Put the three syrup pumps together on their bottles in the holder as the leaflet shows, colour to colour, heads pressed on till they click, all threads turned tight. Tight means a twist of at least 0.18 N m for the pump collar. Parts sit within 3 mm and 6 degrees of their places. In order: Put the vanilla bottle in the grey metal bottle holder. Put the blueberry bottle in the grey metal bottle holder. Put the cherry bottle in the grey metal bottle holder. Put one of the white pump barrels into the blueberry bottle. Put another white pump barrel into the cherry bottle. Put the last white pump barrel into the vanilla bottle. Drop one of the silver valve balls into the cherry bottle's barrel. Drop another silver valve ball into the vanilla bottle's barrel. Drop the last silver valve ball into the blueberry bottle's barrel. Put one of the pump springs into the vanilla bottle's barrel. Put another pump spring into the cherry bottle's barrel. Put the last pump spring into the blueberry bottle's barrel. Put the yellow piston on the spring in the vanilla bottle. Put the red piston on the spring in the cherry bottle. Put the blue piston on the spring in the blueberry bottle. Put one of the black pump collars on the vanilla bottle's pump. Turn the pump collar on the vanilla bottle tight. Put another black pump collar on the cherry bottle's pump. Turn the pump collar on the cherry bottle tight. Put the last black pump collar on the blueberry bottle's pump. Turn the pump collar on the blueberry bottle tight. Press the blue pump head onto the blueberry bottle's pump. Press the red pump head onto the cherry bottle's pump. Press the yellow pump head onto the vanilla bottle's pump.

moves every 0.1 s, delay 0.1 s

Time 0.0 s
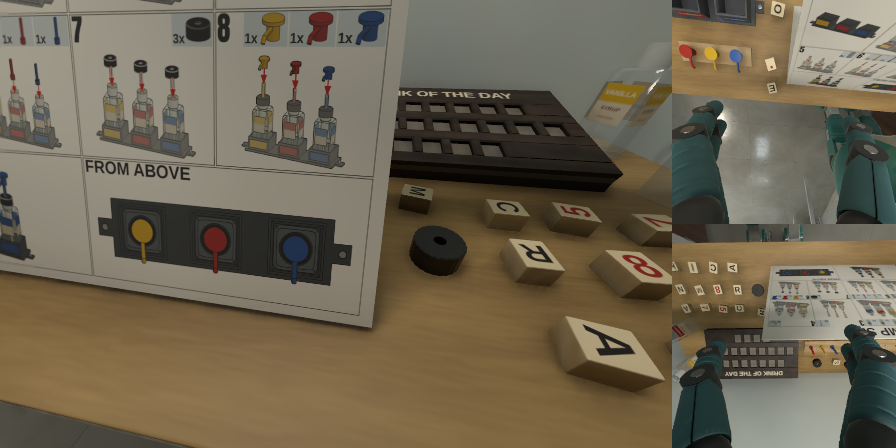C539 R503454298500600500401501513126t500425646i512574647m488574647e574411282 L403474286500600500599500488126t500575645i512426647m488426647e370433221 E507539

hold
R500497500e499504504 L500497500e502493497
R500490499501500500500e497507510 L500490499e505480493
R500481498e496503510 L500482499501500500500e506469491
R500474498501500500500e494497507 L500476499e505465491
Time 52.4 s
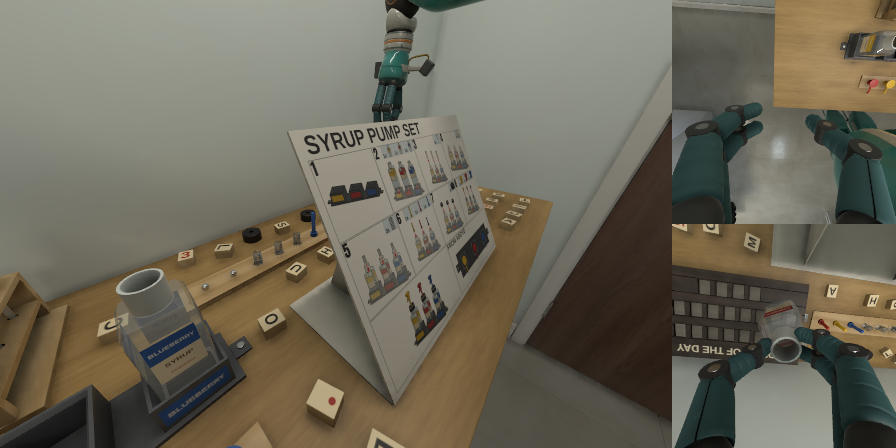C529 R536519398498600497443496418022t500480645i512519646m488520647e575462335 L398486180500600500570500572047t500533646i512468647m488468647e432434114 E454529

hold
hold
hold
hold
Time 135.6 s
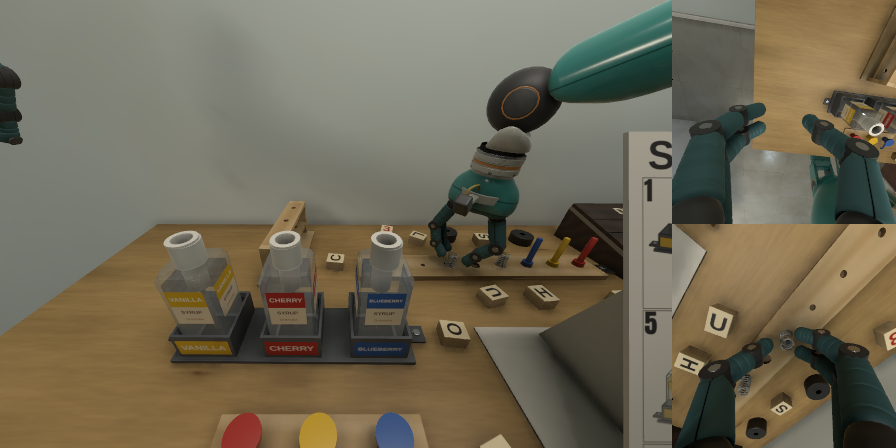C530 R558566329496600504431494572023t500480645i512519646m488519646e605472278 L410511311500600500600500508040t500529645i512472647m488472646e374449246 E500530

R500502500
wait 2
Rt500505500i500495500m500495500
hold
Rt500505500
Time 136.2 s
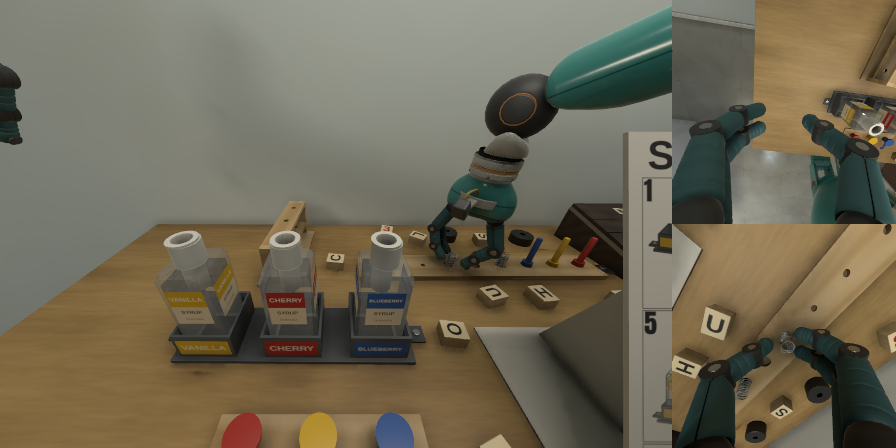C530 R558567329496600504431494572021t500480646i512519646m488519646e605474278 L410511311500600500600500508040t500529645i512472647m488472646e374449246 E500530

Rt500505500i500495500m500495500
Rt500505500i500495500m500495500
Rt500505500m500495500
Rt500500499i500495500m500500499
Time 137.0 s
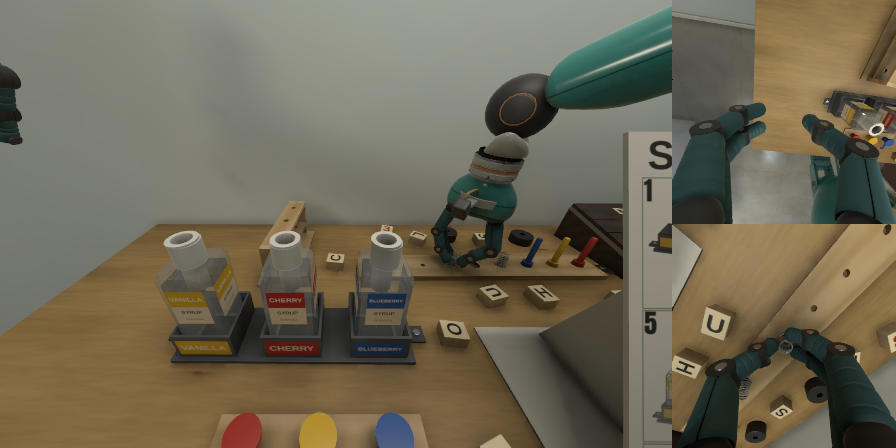C530 R558567329496600504431494572009t500485645i512508647m488514646e605473278 L410511311500600500600500508040t500529645i512472647m488472646e374449246 E500530

Ri500500499m500497499
R500497500t500504499
R500492500i500498499
R497484498m500496499e501488499
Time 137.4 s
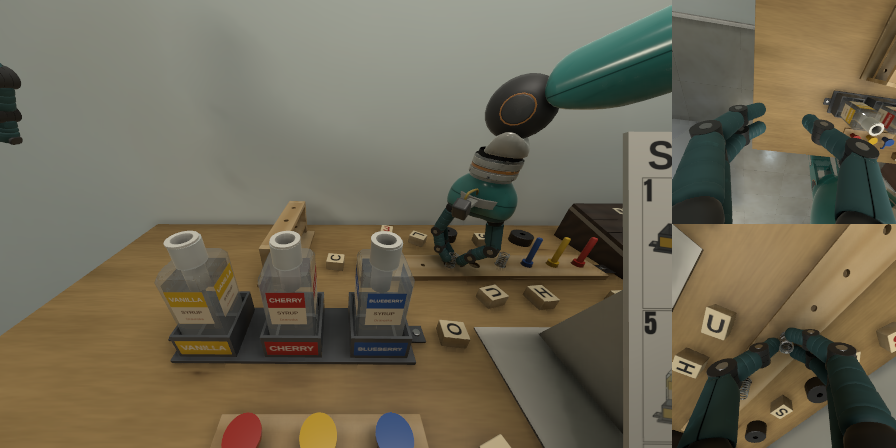C530 R558567329496600504431494572007t500487645i512509646m488513647e605473278 L410511311500600500600500508040t500529645i512472647m488472646e374449246 E500530

R490477495e500483499
R481472491
R471472486
R465473482t500504498
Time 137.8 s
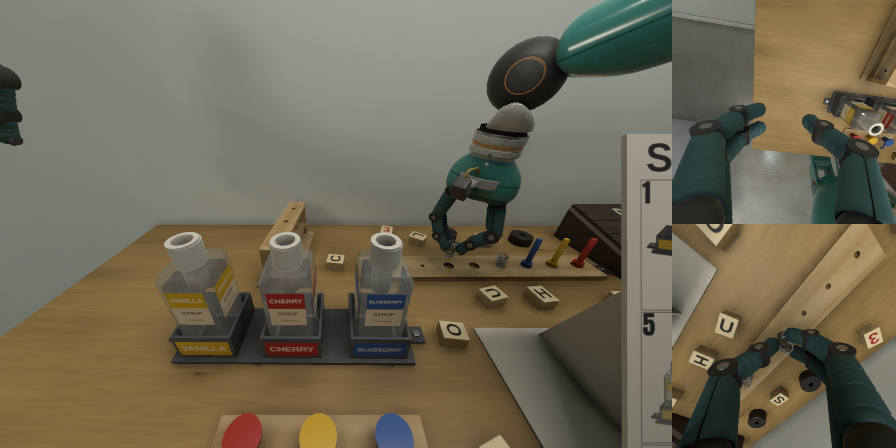C530 R553558327496600505431494572007t500487646i512509646m488513647e605467278 L410511311500600500600500508040t500529645i512472647m488472646e374449246 E500530

R462474481
R462474481e484484508
R462474481i500497499e481483508
R462474481m500496498e480485507
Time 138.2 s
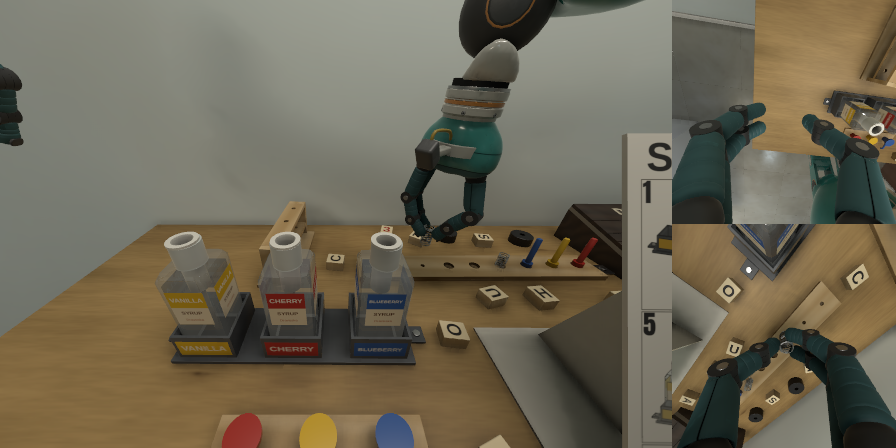C530 R537545319496600505431493572007t500488645i512509646m488513647e599461281 L410511311500600500600500508040t500529645i512472647m488472646e374449246 E500530

R461473481e478485507
R462475481e476486508
R461476481e474487507
R460478481t500504499m500496499e471488507
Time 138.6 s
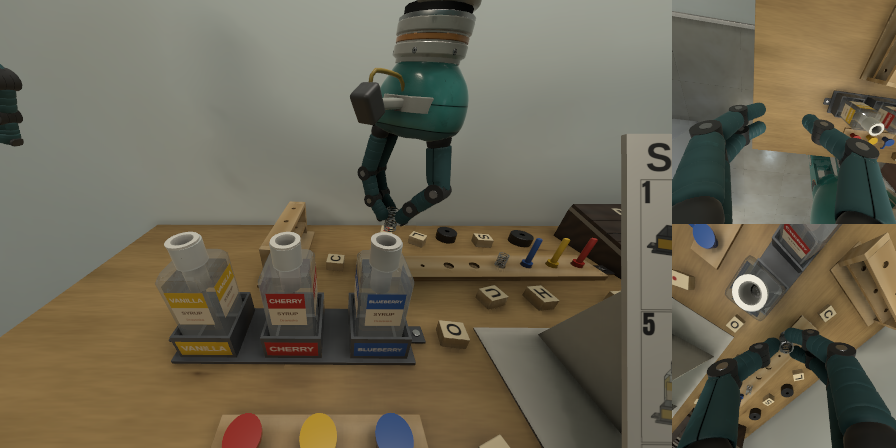C530 R520534311496600505431493573006t500487645i512509646m488513646e590454284 L410511311500600500600500508040t500529645i512472647m488472646e374449246 E500530

R458480480e468488506
R459486479t500505498e466492506
R460486481m500495498e466492504
R468494484e471496503
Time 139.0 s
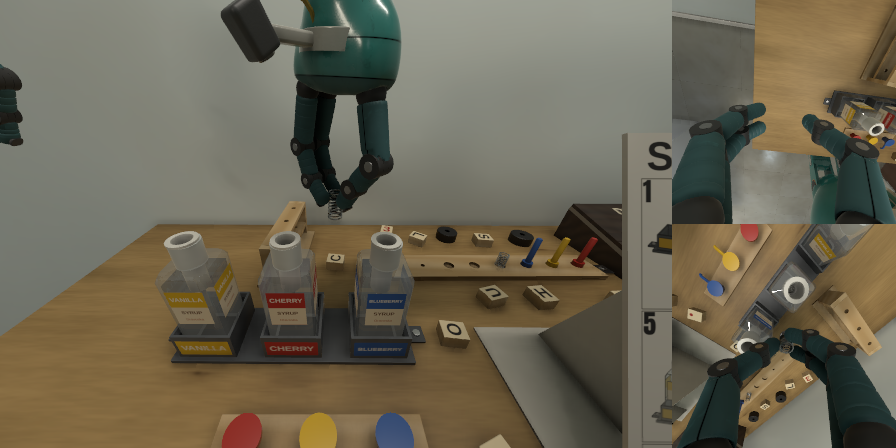C530 R501525302496600505432493573006t500487645i512509646m488513647e575449287 L410511311500600500600500508040t500529645i512472647m488472646e374449246 E500530

R478504489
R489508495
R496506498
hold
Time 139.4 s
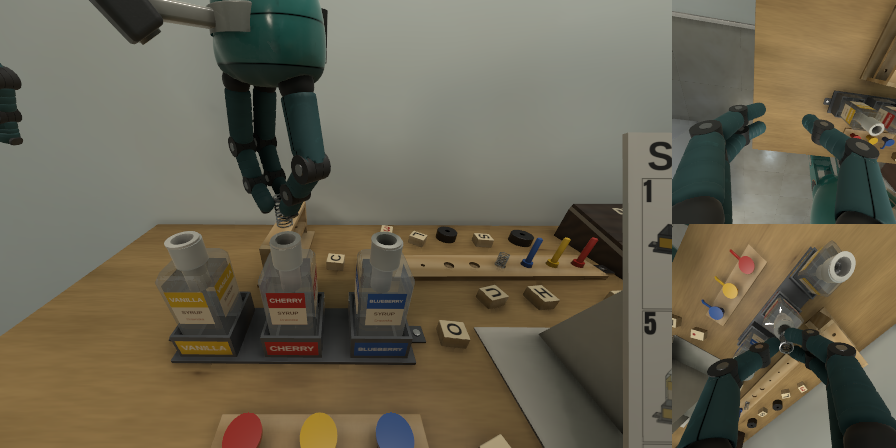C530 R491525297496600505432494573006t500488645i512509646m488513646e566449288 L410511311500600500600500508040t500529645i512472647m488472646e374449246 E500530

hold
hold
R501506500
R501512500
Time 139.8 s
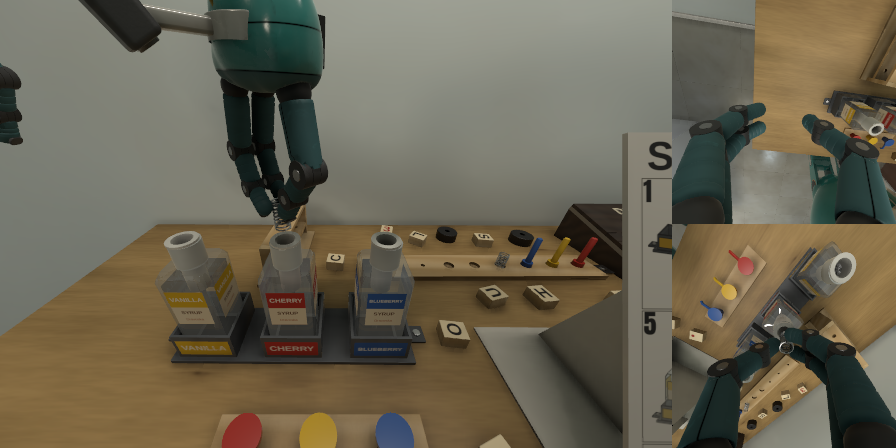C530 R491526297495600505432493573006t500488645i512509646m488513646e565449288 L410511311500600500600500508040t500529645i512472647m488472646e374449246 E500530

R500514499
R500511500
R500507500
R500503500
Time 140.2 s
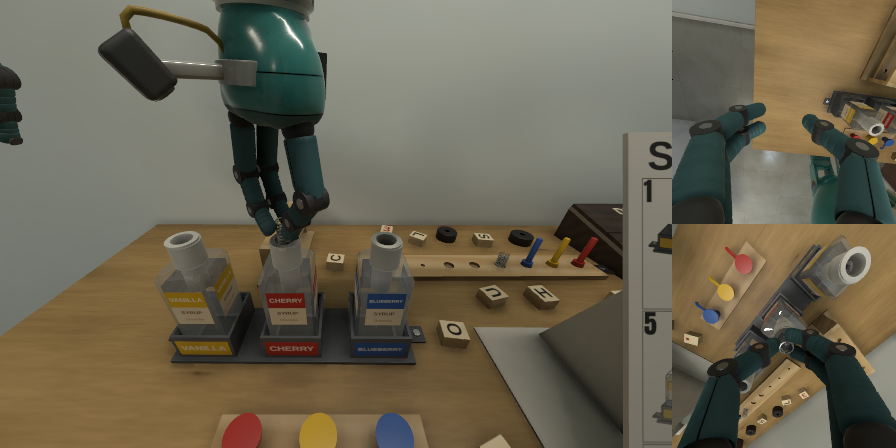C530 R491531297496600505431493573006t500488645i512509646m488513646e565452289 L410511311500600500600500508040t500529645i512472647m488472646e374449246 E500530

R500501500
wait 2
Rt500503499i500498499m500496499
Rt500501500i500499500m500499500
Rt500499500i500501500m500501500
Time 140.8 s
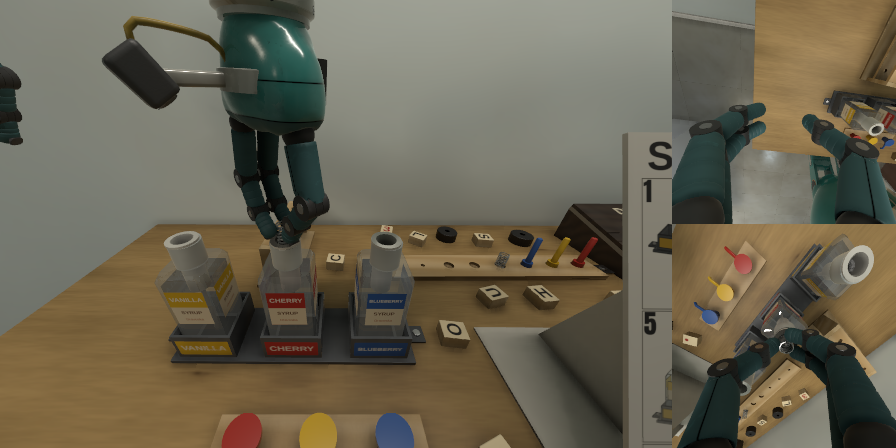C530 R491532297496600505431493573006t500488645i512509646m488513646e565453289 L410511311500600500600500508040t500529645i512472647m488472646e374449246 E500530

Rt500498500i500502500m500502500
Rt500497500i500504500m500503500
Rt500496500i500505500m500504500
Rt500494500i500509500m500506500
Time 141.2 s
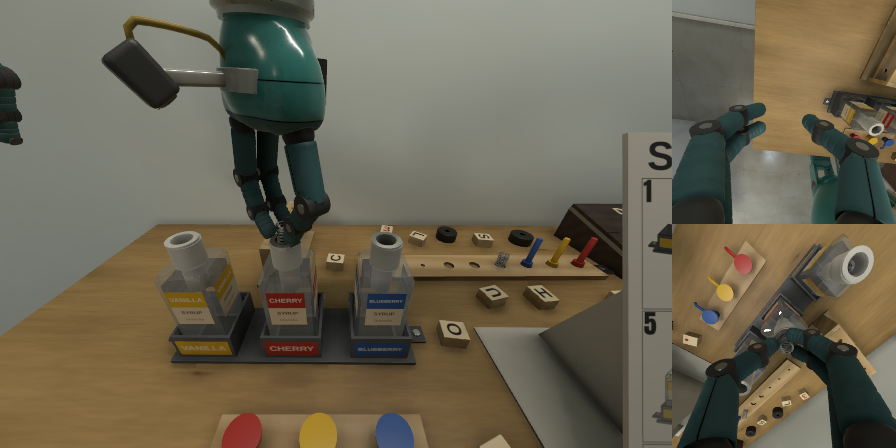C530 R491532297496600505431493573010t500485645i512511646m488515647e565453289 L410511311500600500600500508040t500529645i512472647m488472646e374449246 E500530

Rm500503500
hold
hold
hold
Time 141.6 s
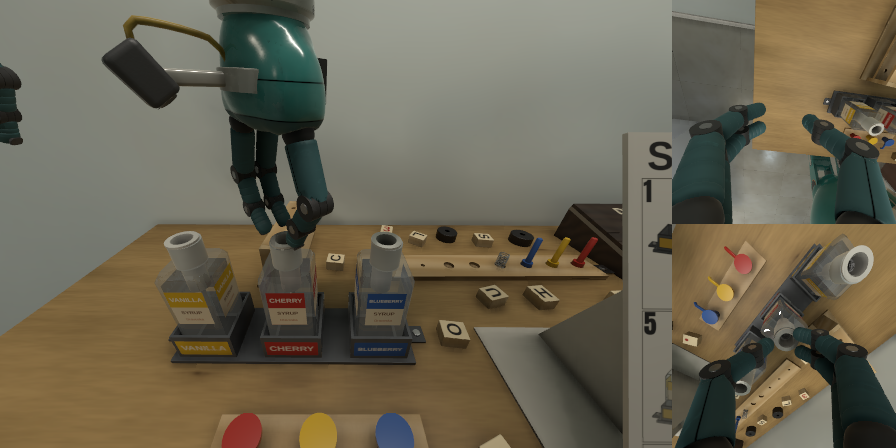C530 R491532297496600505431493573022t500480645i512519646m488519647e565453289 L410511311500600500600500508040t500529645i512472647m488472646e374449246 E500530

hold
R500499500
R501492500
R504485502500501500500
R517486506500504500500
R532492511500506500500e530493495
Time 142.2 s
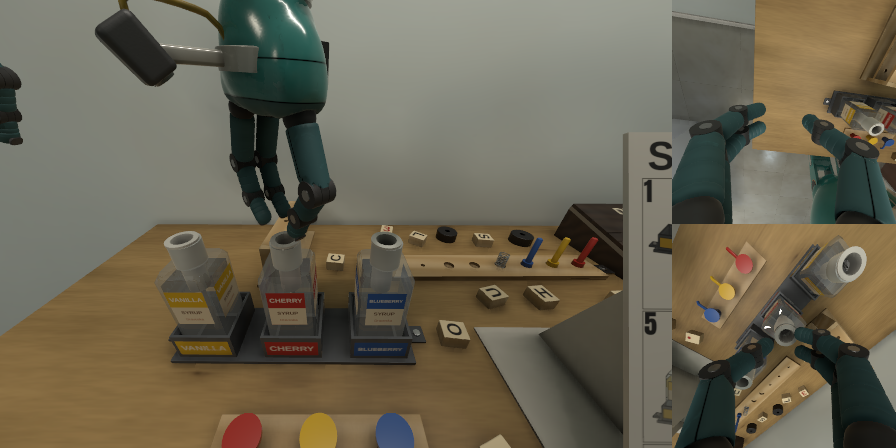C530 R492528297495600505432493573023t500480645i512519646m488519647e566451288 L410511311500600500600500508040t500529645i512472647m488472646e374449246 E500530

R542500516500507500500e538496493
R546505517499508500500e540501492
R547508517499508500500e539504490
R546510517500508500500e537505489
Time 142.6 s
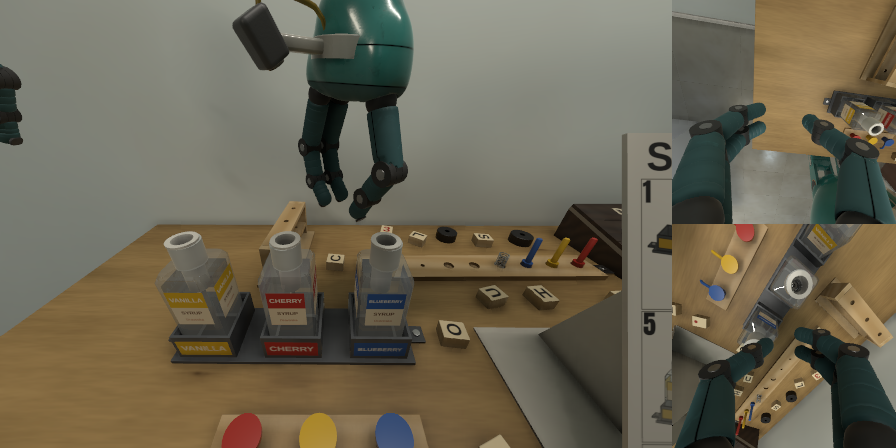C530 R508527303496600505440493580023t500480645i512519646m488519647e582449285 L410511311500600500600500508040t500529645i512472647m488472646e374449246 E500530

R546513517501508500500e534505488
R545517517500508500500
R544516517500508500500
R544518517500508500500
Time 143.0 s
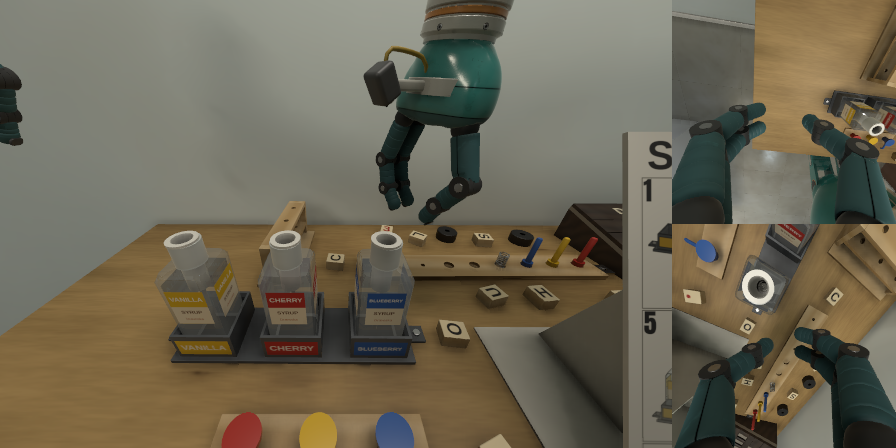C530 R529533310496600506450493587023t500480645i512519646m488519647e597452280 L410511311500600500600500508040t500529645i512472647m488472646e374449246 E500530

R544519517500508499500
R544518517500508499500
R544518517500507500500e519506487
R544518516500507500500e517506488
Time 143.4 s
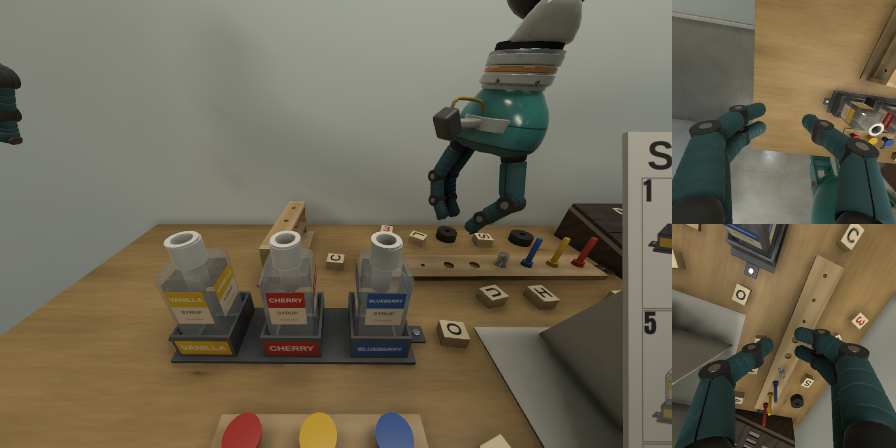C530 R549541318497600506461494592023t500480645i512519646m488519647e608457275 L410511311500600500600500508040t500529645i512472647m488472646e374449246 E500530

R544518516500508500500e515508489
R543520516500508500500e513510491
R541519516501508500500
R537521514500507499500
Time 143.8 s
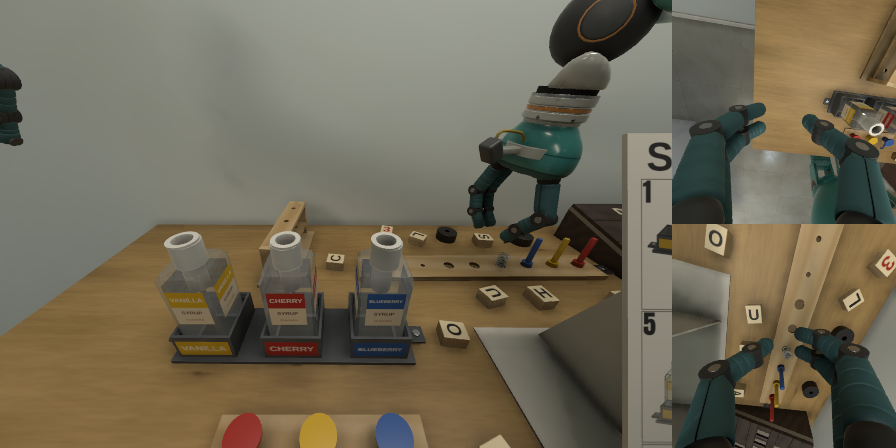C530 R569549325498600506472494596023t500480645i512519646m488519647e615461270 L410511311500600500600500508040t500529645i512472647m488472646e374449246 E500530

R525520510501505500500
R512519504501503500500
R504512501
R500505501
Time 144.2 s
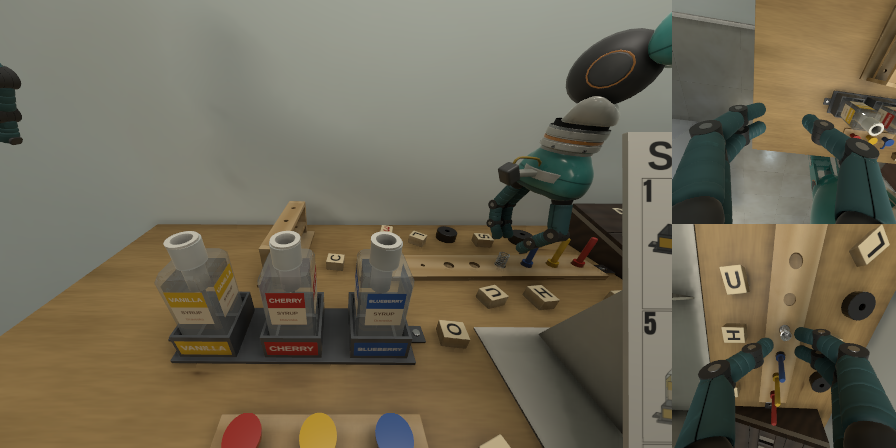C530 R580558329498600506480493598023t500480645i512519646m488519647e617466269 L410511311500600500600500508040t500529645i512472647m488472646e374449246 E500530

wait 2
R500500500
hold
R500501500
R500507500
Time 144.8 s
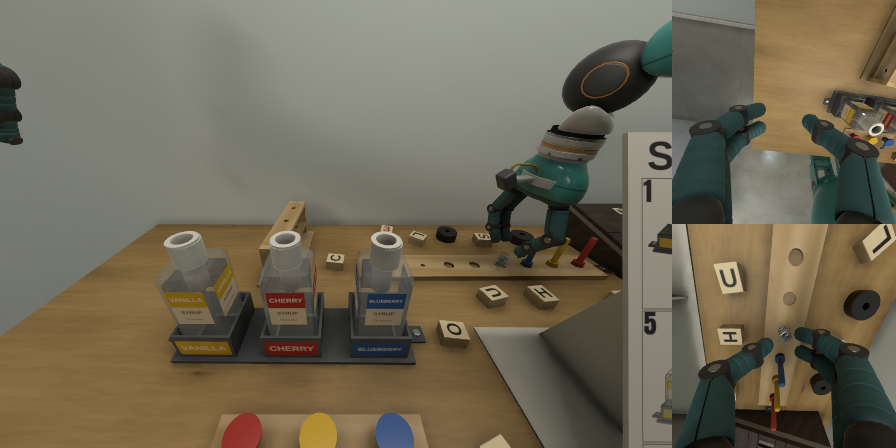C530 R580560329499600507480493598023t500480645i512519646m488519647e617467269 L410511311500600500600500508040t500529645i512472647m488472646e374449246 E500530

R500514500
R500516500
R500514500
R500509500
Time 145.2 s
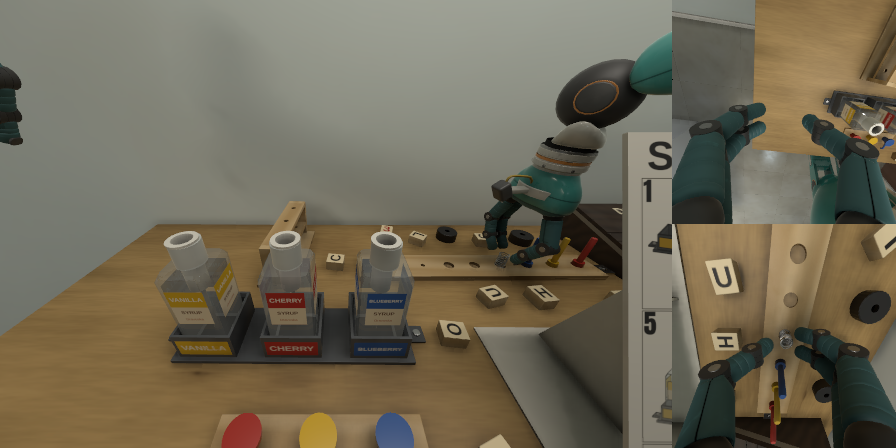C530 R580565329499600507480493598023t500480645i512519646m488519647e616470270 L410511311500600500600500508040t500529645i512472647m488472646e374449246 E500530

R500504500
hold
hold
Rt500504500i500497500m500495500
Rt500505500i500496500
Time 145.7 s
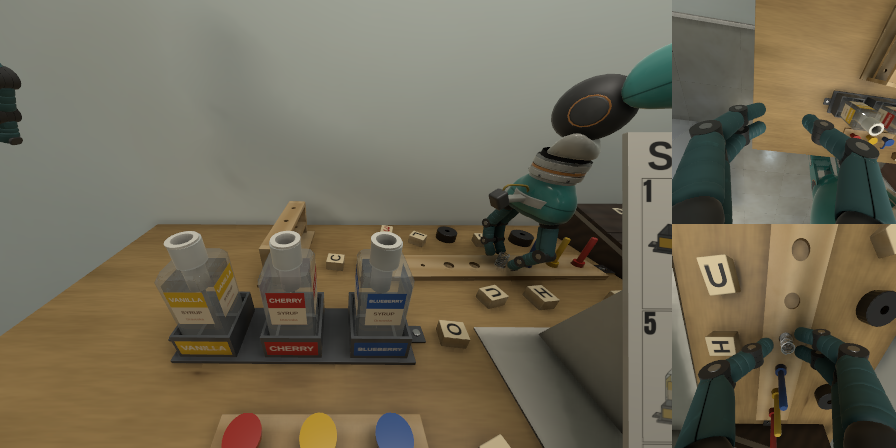C530 R580567329499600507480493598023t500480645i512519646m488519647e615471270 L410511311500600500600500508040t500529645i512472647m488472646e374449246 E500530

Rt500505500i500496500m500494500
Rt500505500i500496500m500494500
Rt500505500i500496500m500494500
Rt500505500i500496500m500497500
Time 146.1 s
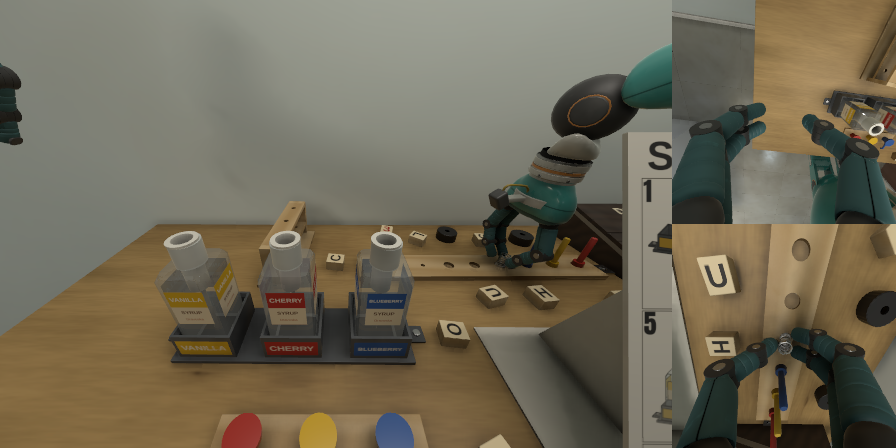C530 R580567329499600507480493598013t500485645i512516646m488514647e615471270 L410511311500600500600500508040t500529645i512472647m488472646e374449246 E500530

Rt500499500i500496500m500500499
Ri500496501
Ri500496500m500499499
Ri500495500
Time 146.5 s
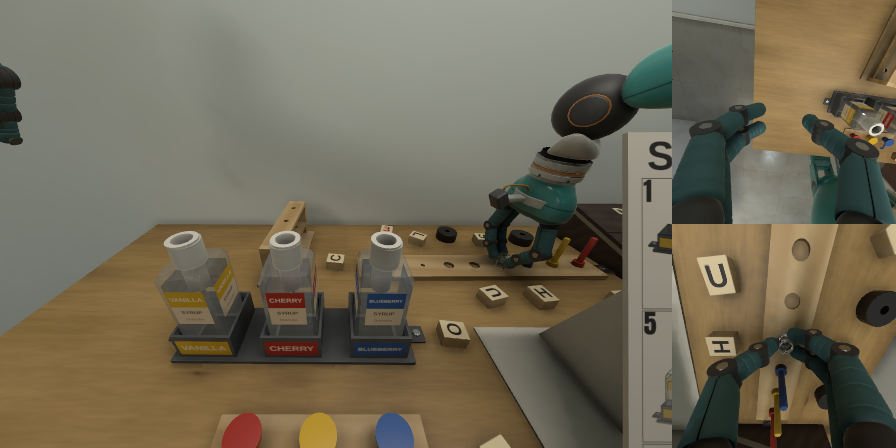C530 R580567329499600507480493598010t500485646i512511647m488514647e615471270 L410511311500600500600500508040t500529645i512472647m488472646e374449246 E500530

Ri500494500
Rt500504499i500498499m500498499
Rt500507497i500497498m500495498
Rt500505498i500499498m500497499
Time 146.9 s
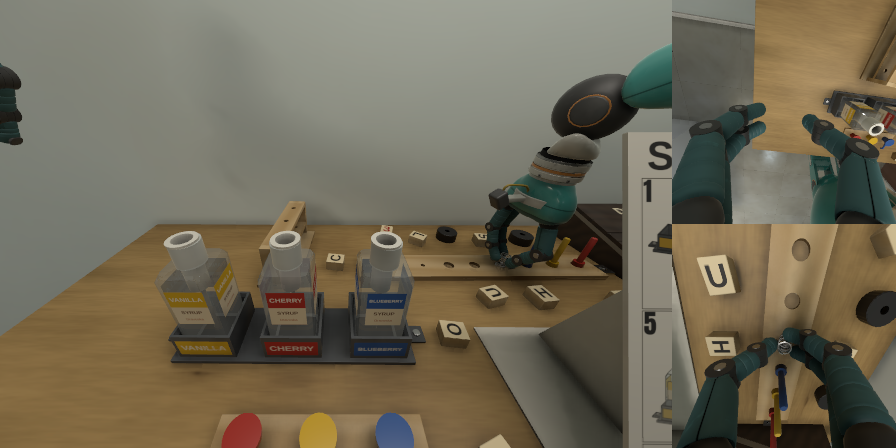C530 R580567329499600507480493598008t500485646i512507647m488513647e615471270 L410511311500600500600500508040t500529645i512472647m488472646e374449246 E500530

R500499500i500498499m500496499
R500494500
R498486499e500489500
R491478495
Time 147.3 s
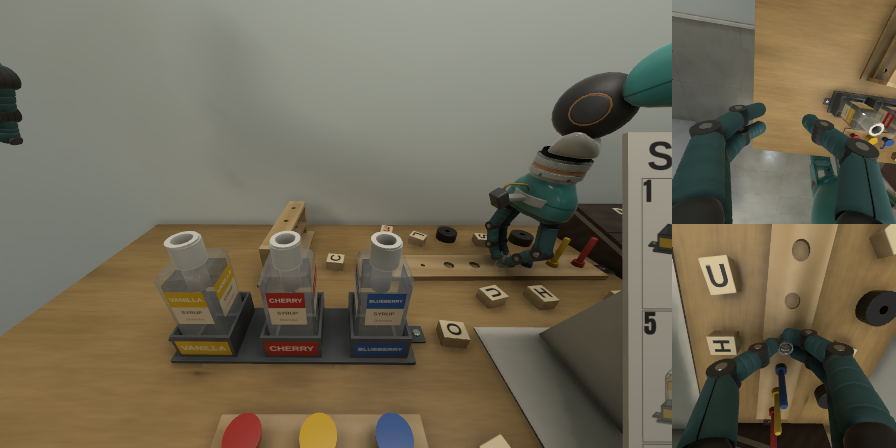C530 R580566329499600507480493598006t500487645i512507646m488513647e616470270 L410511311500600500600500508040t500529645i512472647m488472646e374449246 E500530

R481472490
R470471484499500500500
R462472480
R459473479
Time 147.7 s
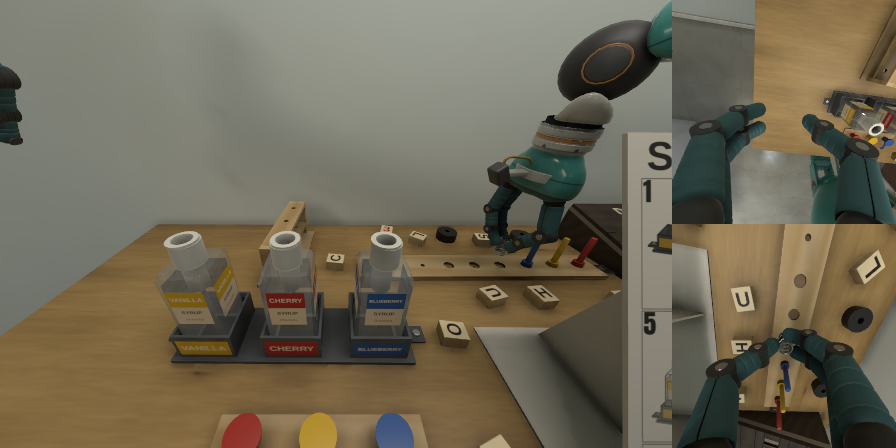C530 R572555325498600507480493598006t500487645i512507646m488513647e616463269 L410511311500600500600500508040t500529645i512472647m488472646e374449246 E500530

R458473478e488483507
R458474477
R458474477499500500500
R458474478
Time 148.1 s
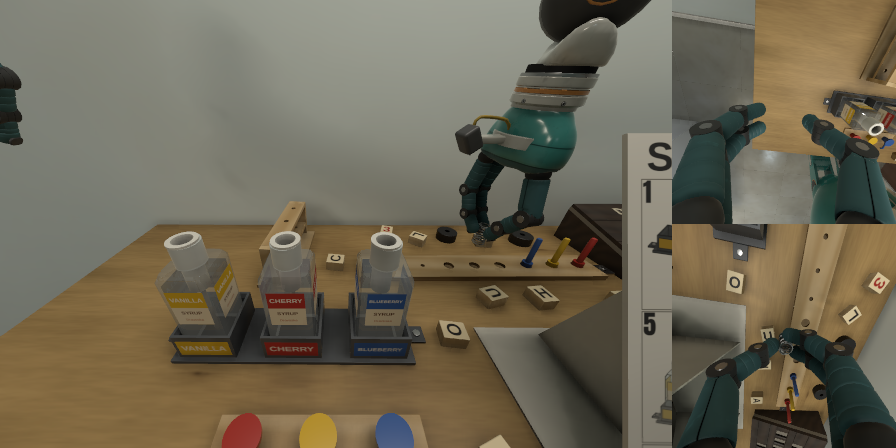C530 R554543315499600507480493598006t500487645i512507646m488513647e611456272 L410511311500600500600500508040t500529645i512472647m488472646e374449246 E500530

R458474478
R458474478e475484512
R458474478e473482511
R459476478
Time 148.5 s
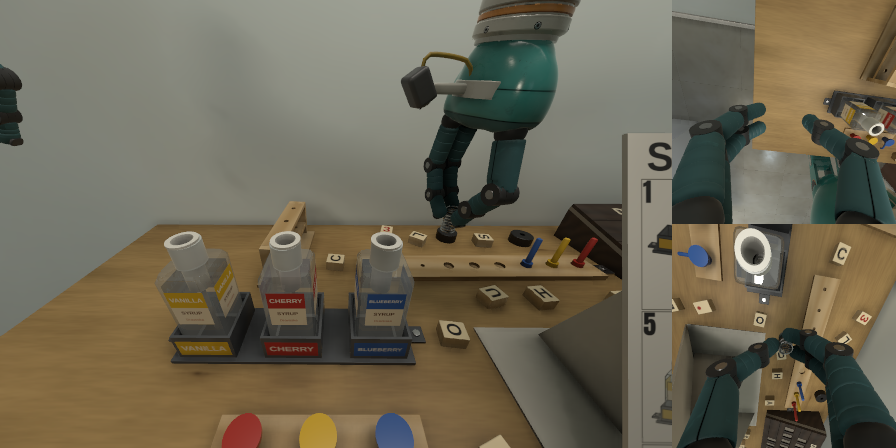C530 R535531306499600506480494598006t500487645i512507646m488513647e602450277 L410511311500600500600500508040t500529645i512472647m488472646e374449246 E500530

R461480480
R471494485499500500500
R482506491i500499500m500495498
R493508497
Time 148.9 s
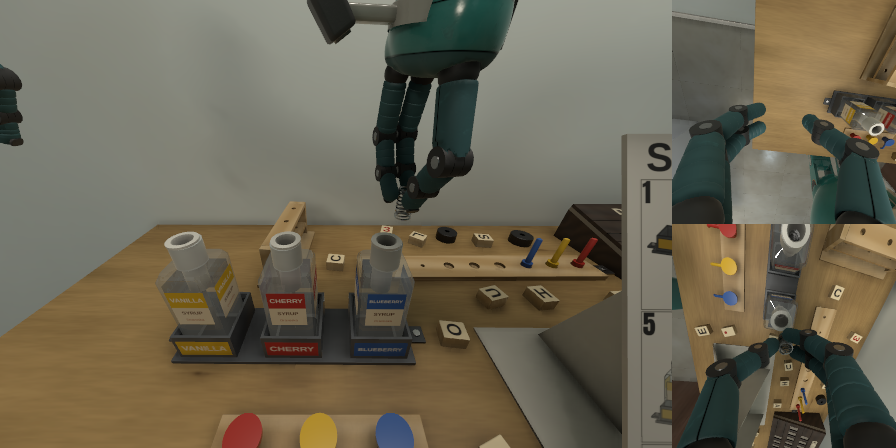C530 R519524297499600506480494598006t500487645i512507646m488513647e590445281 L410511311500600500600500508040t500529645i512472647m488472646e374449246 E500530

R499504499
R500501500
hold
hold
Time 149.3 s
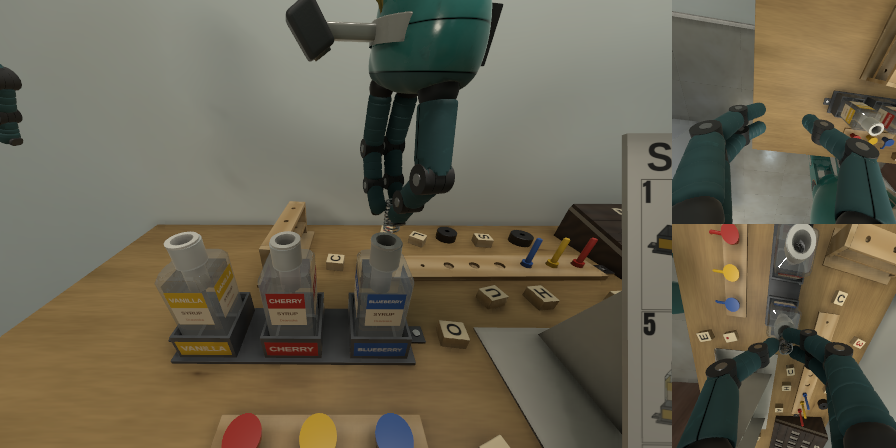C530 R516526296499600506481494598006t500487645i512507646m488513647e588447282 L410511311500600500600500508040t500529645i512472647m488472646e374449246 E500530

R499506500
R498511501
R498512501
R499510500
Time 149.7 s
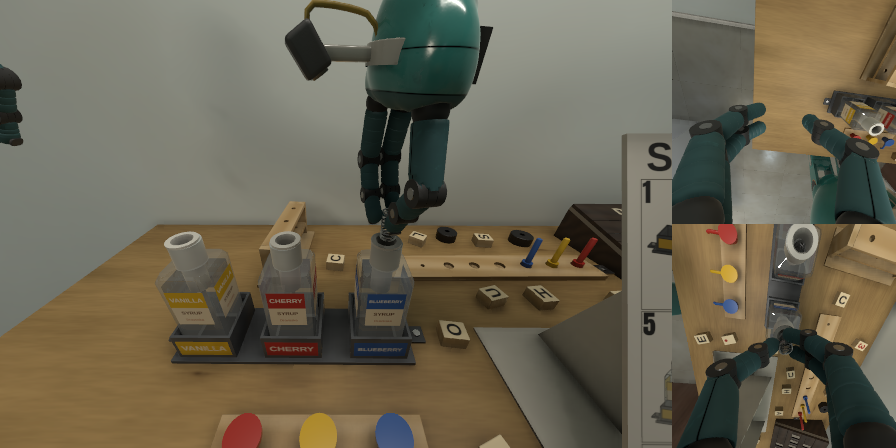C530 R516529297499600506481494598006t500487645i512507646m488513646e588448283 L410511311500600500600500508040t500529645i512472647m488472646e374449246 E500530

R500507500
R501503500
hold
R500500500
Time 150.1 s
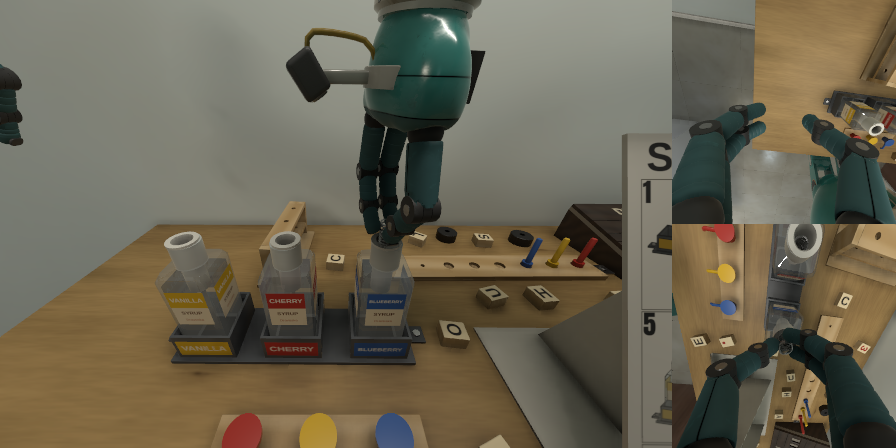C530 R516531297499600506480494598006t500487645i512507646m488512646e587450284 L410511311500600500600500508040t500529645i512472647m488472646e374449246 E500530

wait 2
Rt500501500i500499500m500498499
Rt500499500i500499500m500499500
Rt500498500i500502500m500502500
Rt500497500i500503500m500503500
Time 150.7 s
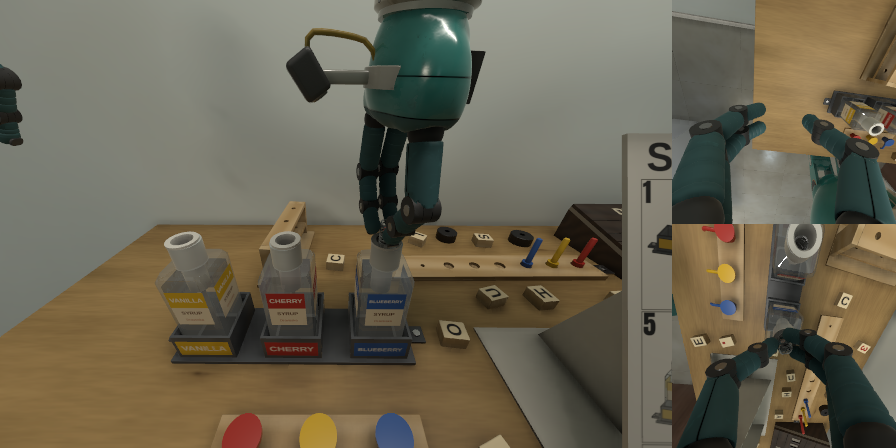C530 R516531297499600506480494598007t500485645i512507647m488513647e587450284 L410511311500600500600500508040t500529645i512472647m488472646e374449246 E500530

Rt500497500i500505500m500504500
Rt500494500i500511500m500506500
Rt500497500i500510500m500504500
Rt500498500i500508500m500503500
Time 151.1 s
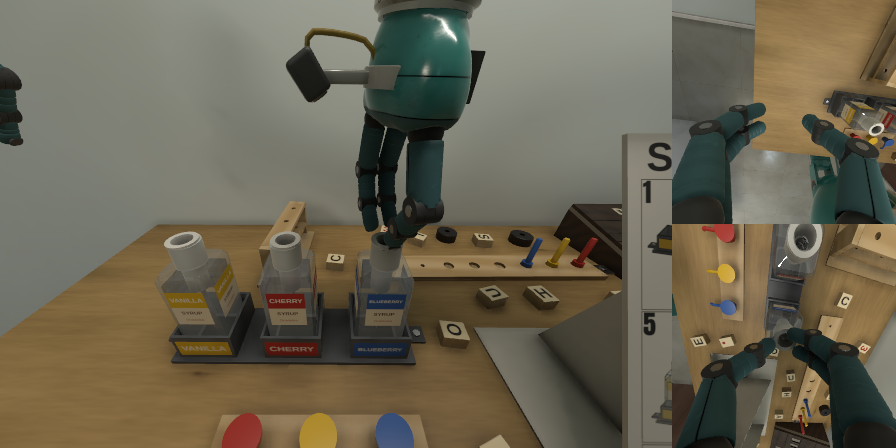C530 R516531297499600506480494598018t500481645i512513646m488518647e587450284 L410511311500600500600500508040t500529645i512472647m488472646e374449246 E500530

hold
hold
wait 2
R501496500
R502487501500499500500
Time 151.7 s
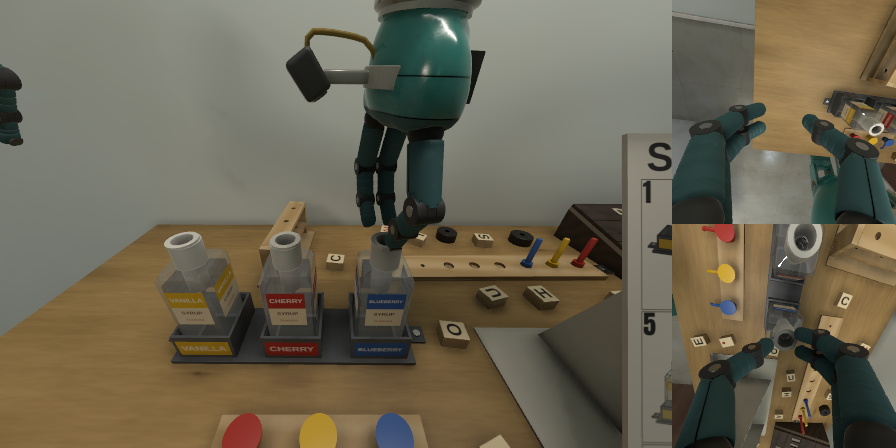C530 R516531297499600506480494598022t500480645i512519646m488519647e587450284 L410511311500600500600500508040t500529645i512472647m488472646e374449246 E500530

R513486505500497500500
R530493511500494500500e525495488
R543502517500492500500e535500484
R549509519501491500500e536506482
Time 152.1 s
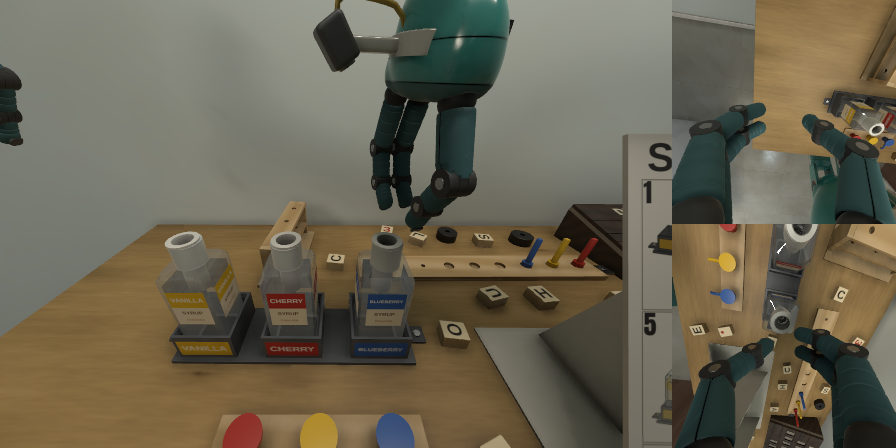C530 R523527299498600506476494597022t500480645i512519646m488519647e594447281 L410511311500600500600500508040t500529645i512472647m488472646e374449246 E500530

R550512520501491500500e536508480
R549512520500491500500e532508480
R550513520500491499500e528508481
R550513520501491499500e526508481
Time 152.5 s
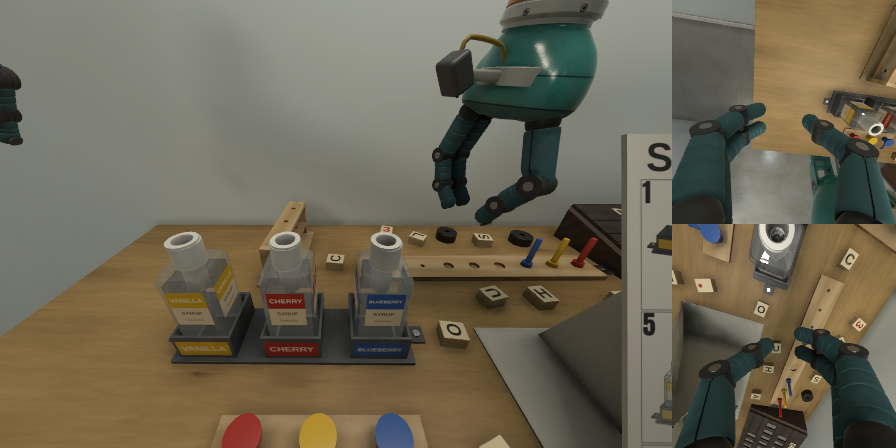C530 R544532308497600506463494593022t500480645i512519646m488519647e609450272 L410511311500600500600500508040t500529645i512472647m488472646e374449246 E500530

R549512520501491500500e522508482
R550512519500491500500e519507483
R550512520501491500500e515508486
R550514520501490500500e513509488
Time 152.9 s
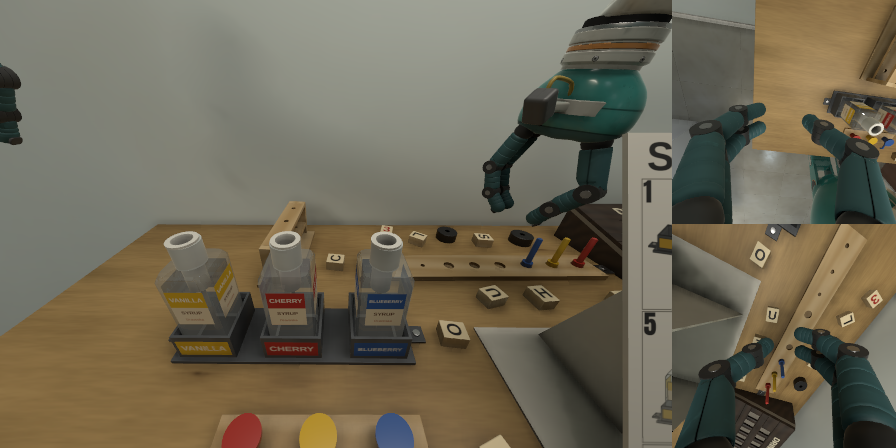C530 R567537316496600506451493587022t500480645i512519646m488519647e619454264 L410511311500600500600500508040t500529645i512472647m488472646e374449245 E500530

R549513520501490500500e510508491
R549513520500491499500
R549513519500491499500
R547513519501491500500
